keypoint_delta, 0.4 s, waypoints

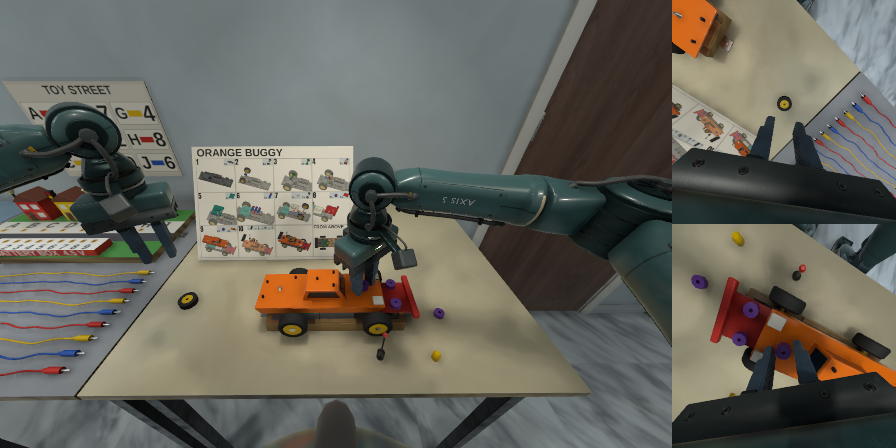R 53 343 291, 1 100 -1, -75 0 -66, 26. L -320 274 302, 0 100 0, -90 0 -44, 27. Base. Head 0 35. Camera 433, 0 57 82, 100 0 0

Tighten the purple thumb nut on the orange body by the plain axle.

R499500500498500471506500530 L500500500 E501500
